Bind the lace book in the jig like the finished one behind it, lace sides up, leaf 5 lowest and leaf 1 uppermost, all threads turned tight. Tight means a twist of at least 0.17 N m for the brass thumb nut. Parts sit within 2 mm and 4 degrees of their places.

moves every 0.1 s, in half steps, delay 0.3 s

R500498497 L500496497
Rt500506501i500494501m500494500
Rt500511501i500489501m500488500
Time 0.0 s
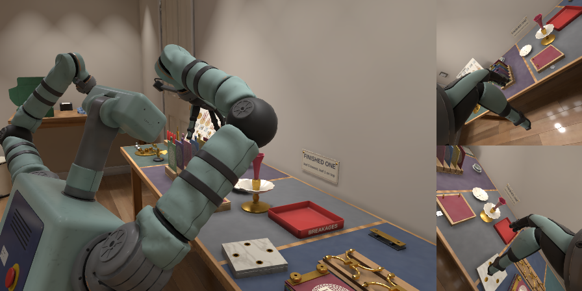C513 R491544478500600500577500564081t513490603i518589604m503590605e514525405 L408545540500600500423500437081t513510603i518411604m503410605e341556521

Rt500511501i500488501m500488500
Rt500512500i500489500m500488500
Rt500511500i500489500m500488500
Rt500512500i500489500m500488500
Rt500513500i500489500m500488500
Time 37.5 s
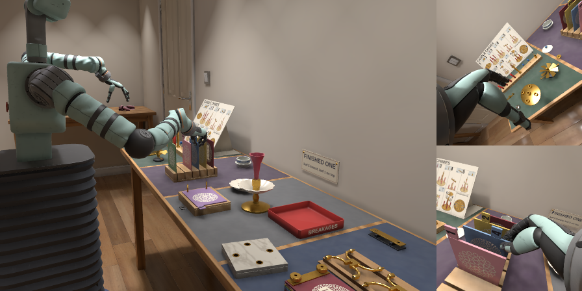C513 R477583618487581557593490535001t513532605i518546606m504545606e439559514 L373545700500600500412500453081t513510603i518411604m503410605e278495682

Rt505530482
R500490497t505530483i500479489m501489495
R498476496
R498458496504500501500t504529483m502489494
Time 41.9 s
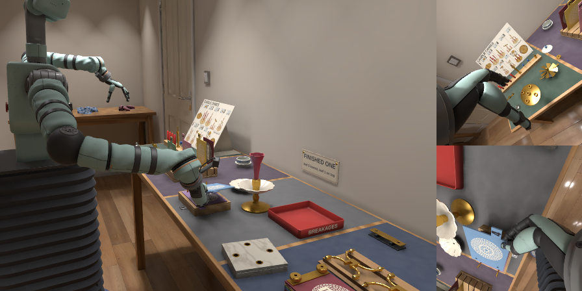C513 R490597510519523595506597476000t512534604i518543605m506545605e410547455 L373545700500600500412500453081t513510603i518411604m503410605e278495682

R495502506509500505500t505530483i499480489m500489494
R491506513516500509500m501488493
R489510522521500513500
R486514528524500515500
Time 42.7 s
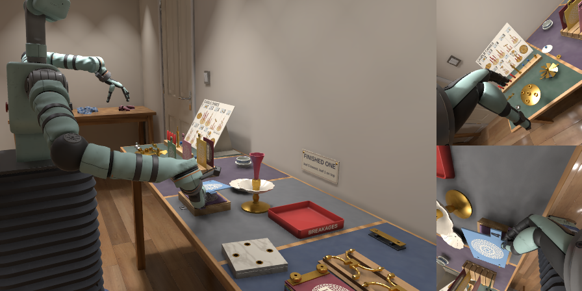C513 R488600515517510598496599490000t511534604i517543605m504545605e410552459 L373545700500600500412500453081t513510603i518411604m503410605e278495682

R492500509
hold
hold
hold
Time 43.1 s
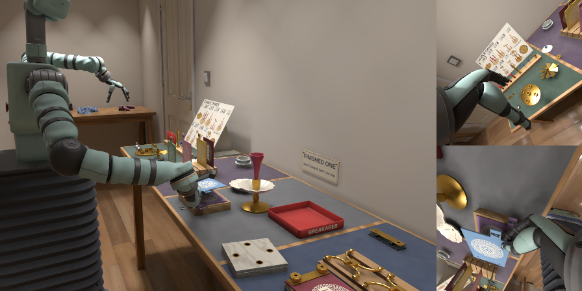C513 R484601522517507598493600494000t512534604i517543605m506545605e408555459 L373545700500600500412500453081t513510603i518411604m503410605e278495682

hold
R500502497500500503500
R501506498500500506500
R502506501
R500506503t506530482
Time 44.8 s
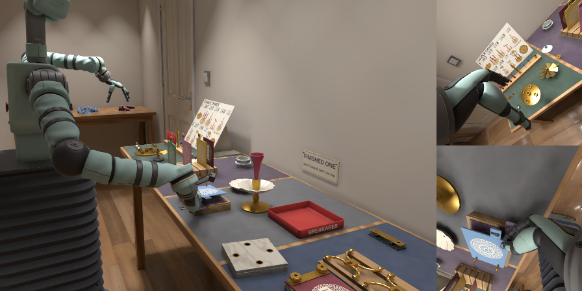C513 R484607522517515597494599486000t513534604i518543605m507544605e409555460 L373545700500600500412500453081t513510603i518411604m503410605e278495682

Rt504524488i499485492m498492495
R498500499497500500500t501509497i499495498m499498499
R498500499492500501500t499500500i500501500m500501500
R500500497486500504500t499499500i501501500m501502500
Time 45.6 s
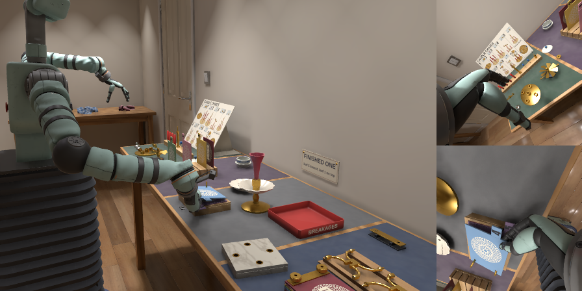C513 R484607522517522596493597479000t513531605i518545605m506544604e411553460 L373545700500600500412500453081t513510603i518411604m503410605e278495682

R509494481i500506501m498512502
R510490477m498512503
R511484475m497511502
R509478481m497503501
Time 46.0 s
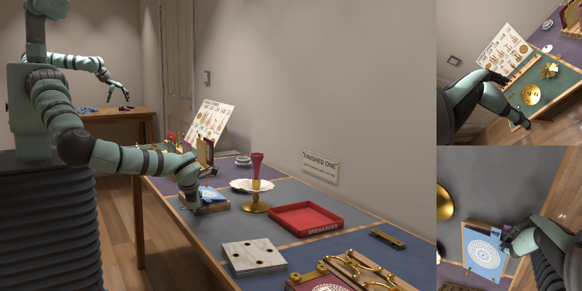C513 R485607521516533593491594468006t513528604i518549604m506546603e414549459 L373545700500600500412500453081t513510603i518411604m503410605e278495682

R505478486m499497499
Rm501495499
R498492499m501495499
hold
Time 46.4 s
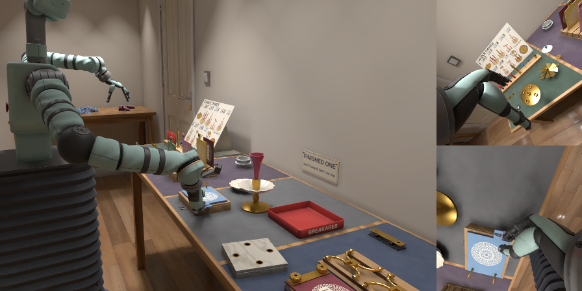C513 R487605516516533593491594468016t513526604i518552605m503558606e414547458 L373545700500600500412500453081t513510603i518411604m503410605e278495682

R498496499
hold
hold
R495488512498494493500
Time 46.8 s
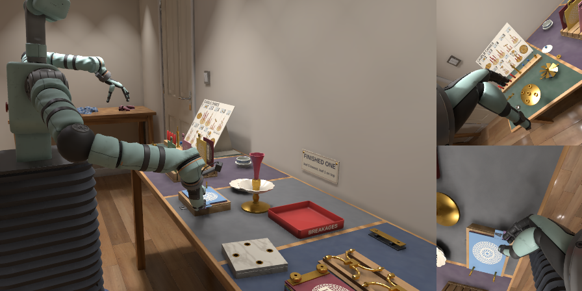C513 R487603515516533593491594468013t513526604i518552605m503552605e414546458 L373545700500600500412500453081t513510603i518411604m503410605e278495682

R489476528495486485500
R482464551491476474500
R476458570489466464500
R474458578489462458500e500506503
R473460580489460458500
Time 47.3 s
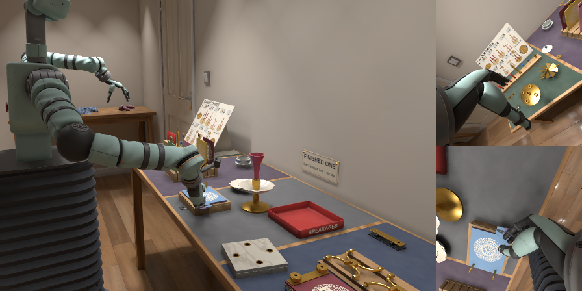C513 R486601518513534593498594466013t513526604i518552605m503552605e414545457 L373545700500600500412500453081t513510603i518411604m503410605e278495682

R473462580489460458500
R474462581489460458500
R473462580489460458500
R473464580489462458500
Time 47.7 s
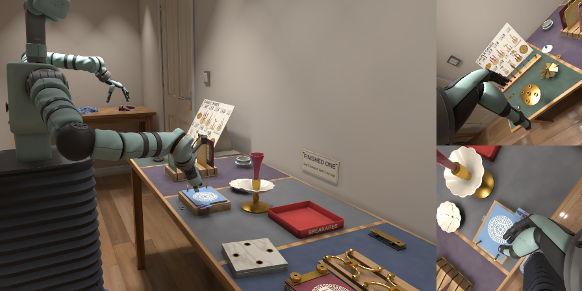C513 R480593535498541591536585462013t513526604i518552605m503552605e415545458 L373545700500600500412500453081t513510603i518411604m503410605e278495682

R473466580489462458500
R472466581489460458500
R472468581489460458500e526530544
R473470580489462458500
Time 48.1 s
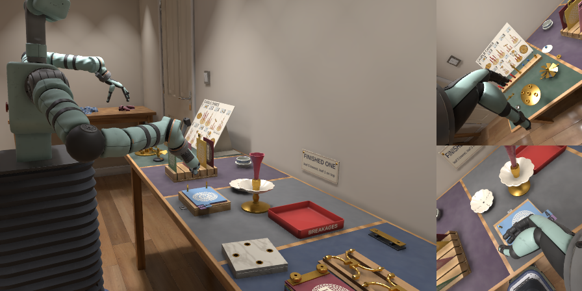C513 R474586552487552585571565472013t513526604i518552605m503552605e419547462 L373545700500600500412500453081t513510603i518411604m503410605e278495682

R473472580489462458500
R472474581489460458500
R472476581489460458500
R470478580490462460500
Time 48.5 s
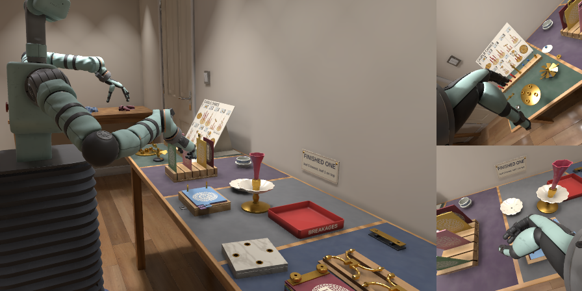C513 R468580570482565574593536492013t513526604i518552605m503552605e425553472 L373545700500600500412500453081t513510603i518411604m503410605e278495682

R469480582489466464500
R469482584491470468500
R475484568496480480500
R482490545499492492500
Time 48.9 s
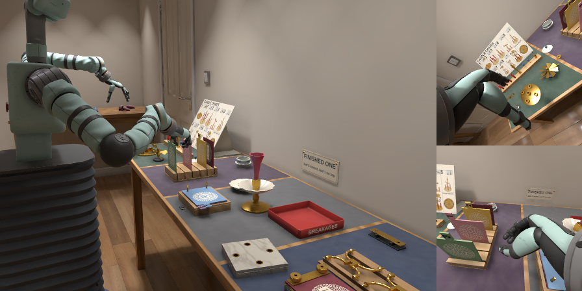C513 R462576588484576562598505520013t513526604i518552605m503552605e431557485 L373545700500600500412500453081t513510603i518411604m503410605e278495682

R490494521
R496496505
hold
hold
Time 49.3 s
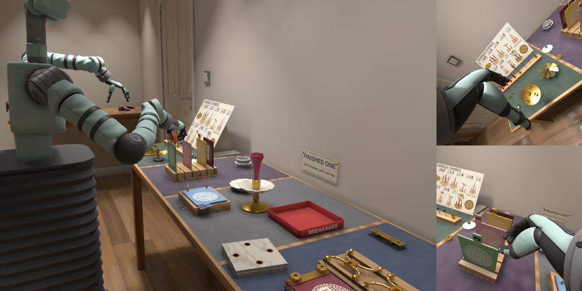C513 R456573604488582556593490535013t513526604i518552605m503552605e436560499 L373545700500600500412500453081t513510603i518411604m503410605e278495682

hold
hold
hold
R500498494
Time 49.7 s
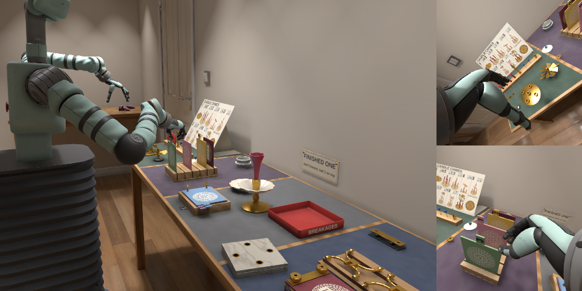C513 R456573604488581557593490535013t513526604i518552605m503552605e436560499 L373545700500600500412500453081t513510603i518411604m503410605e278495682

hold
hold
hold
R497504500
R496512505
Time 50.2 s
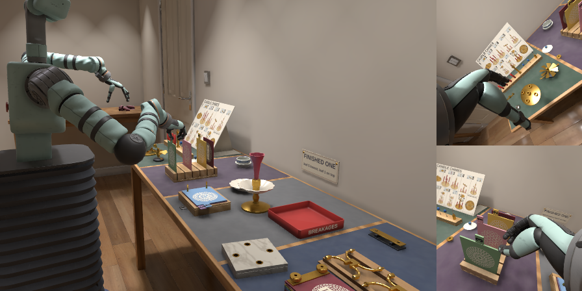C513 R456573604488581557593490535013t513526604i518552605m503552605e435560499 L373545700500600500412500453081t513510603i518411604m503410605e278495682

R493522508
R494530510500498500500
R495528509
R495524506
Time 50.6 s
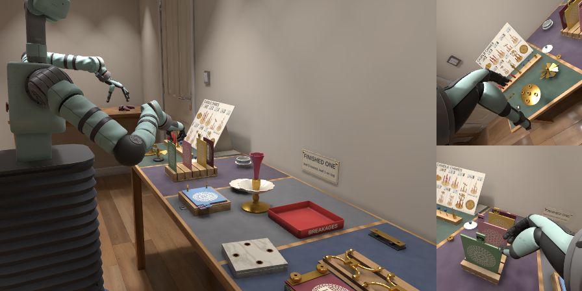C513 R456575605488581557593490535013t513526604i518552605m503552605e435561499 L373545700500600500412500453081t513510603i518411604m503410605e278495682

R495516503
R496508502
R498504499
hold
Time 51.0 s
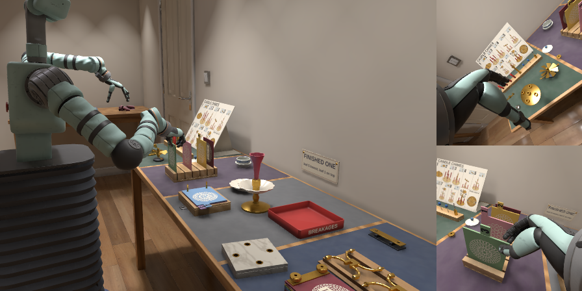C513 R454582607487581557593490535013t513526604i518552605m503552605e433564501 L373545700500600500412500453081t513510603i518411604m503410605e278495682

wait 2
Rt499503500i500496500m500496500
hold
Rt500503500i500496500m500496500
Rt500504500i500495500m500496500
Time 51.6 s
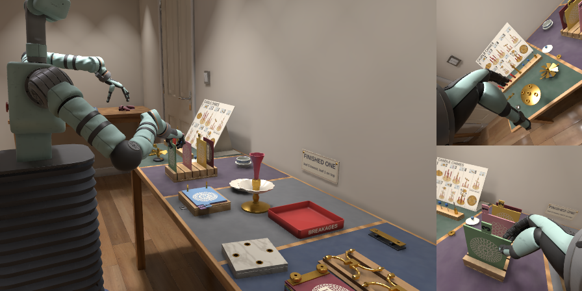C513 R454583608487581557593490535013t513526604i518552605m503552605e432565501 L373545700500600500412500453081t513510603i518411604m503410605e278495682

Rm500496500
Rt500503500i500495500m500496500
Rt500504500i500496500m500496500
Rt501505498i500496498m500499499
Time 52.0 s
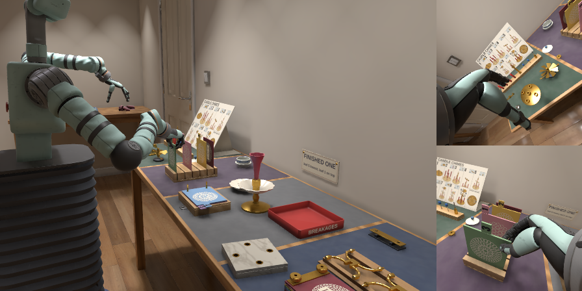C513 R454583608487581557593490535005t513529604i518547605m503547605e432565501 L373545700500600500412500453081t513510603i518411604m503410605e278495682

Rt502518492i499489494m500495497
Rt504529484i498482489m501492494
R498490499t504530483i498480489m501490495
R498476499i498480489m501490495
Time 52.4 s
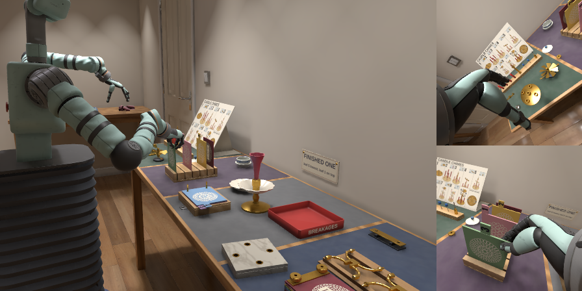C513 R454583607487581557593490535000t513531605i518544606m503544605e432565501 L373545700500600500412500453081t513510603i518411604m503410605e278495682

R500460497504500501500
R500446497509500505500m500489494
R500442494519500509500
R501448493537500516500e491500471
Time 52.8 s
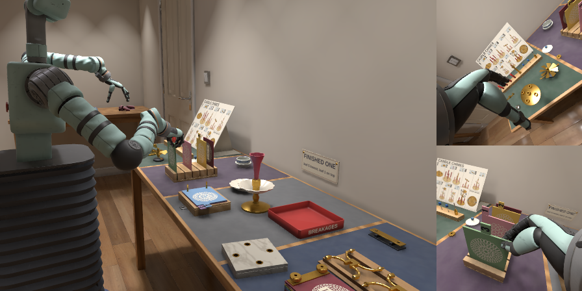C513 R454581608487582556593490535000t513534603i518543605m504544605e433565502 L373545700500600500412500453081t513510603i518411604m503410605e278495682

R506464478543506524500
R514480454535514530500
R521496431527522536500
R529510412516530543500
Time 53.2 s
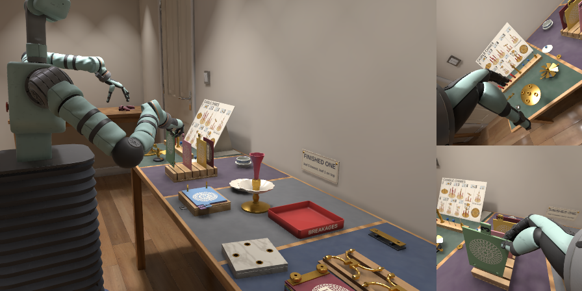C513 R454569608481570569594492534000t513534603i518543605m504544605e433563498 L373545700500600500412500453081t513510603i518411604m503410605e278495682

R531518400510532546500
R531520397509532548500
R531522397509534548500
R533526399509534548500
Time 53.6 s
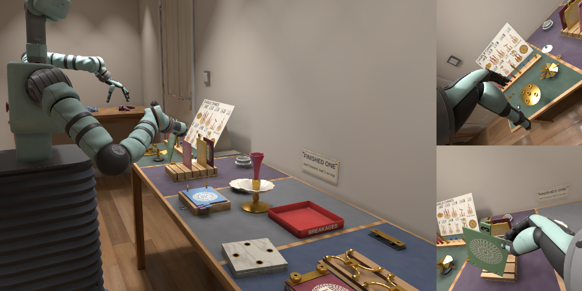C513 R459568594478549584597513518000t513534603i518543605m504544605e425564485 L373545700500600500412500453081t513510603i518411604m503410605e278495682

R533528399507532546500
R530530399507532546500
R530532399509534548500
R530532399508534549500
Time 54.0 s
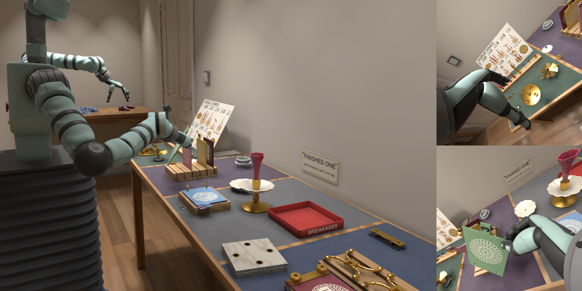C513 R467573572484536592588548496000t513534603i518543605m504544605e417559469 L373545700500600500412500453081t513510603i518411604m503410605e278495682

R530530399507532546500
R530528402507532546500
R530530402507532546500
R530530402507532546500e494482489
